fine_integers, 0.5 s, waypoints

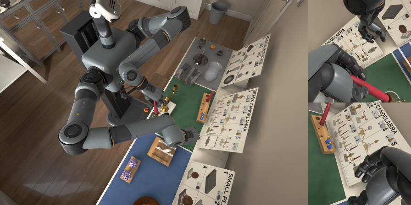R 601 -181 223, 0 0 -100, 71 70 0, 38, tips 17 20 123, 26 74 125, 6 74 125, -13 40 66. L 385 -129 324, 6 5 -100, -99 -15 -7, 9, tips 17 -34 123, 25 -60 124, 6 -58 125, -14 -43 56. Base. Camera 539 -428 996, -21 40 -89, 88 47 0
60050,-18105,22324,-12084,-28991,-36,3766,1658,1981,12334,2601,7414,12454,560,7382,12456,-1312,4034,6635,38531,-12931,32384,-23243,19943,-169,857,1709,-3390,12329,2466,-5983,12442,560,-5810,12465,-1355,-4268,5618,0,0,0

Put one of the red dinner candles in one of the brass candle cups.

60050,-18097,22324,-12083,-28991,-34,3764,1673,2010,12331,2573,7419,12464,560,7388,12452,-1318,4033,6646,38605,-12678,31415,-23246,19951,-168,0,1807,-4367,12052,2466,-5492,12283,560,-5390,12278,-1340,-4231,5650,-1,0,0
